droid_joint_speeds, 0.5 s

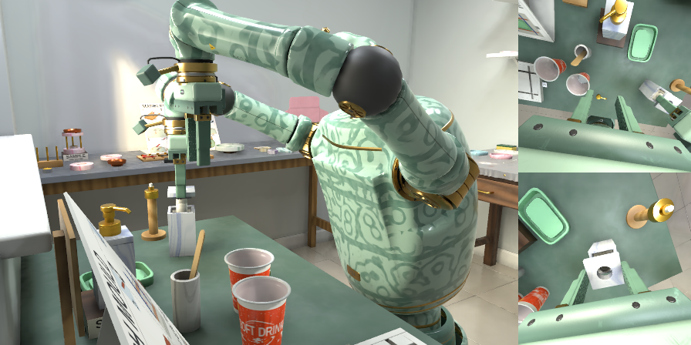R joints 136 17 -98 83 -104 114 -143, 572 -59 948, 1 -1 -100, -16 -99 1, 57. L joints 146 26 -99 77 -109 132 -169, 573 150 1052, 0 1 -100, 12 -99 -1, 40. Torso joints 129. Base. Camera 712 852 1171, -32 -92 -20, -94 33 0

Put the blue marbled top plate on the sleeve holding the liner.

[-0.03, 0.01, 0.00, 0.03, -0.01, -0.03, 0.04, 0.57, 0.00, 0.00, 0.00, 0.00, 0.00, 0.00, 0.00, 0.63, 0.000, 0.000, 0.000, 0.000]
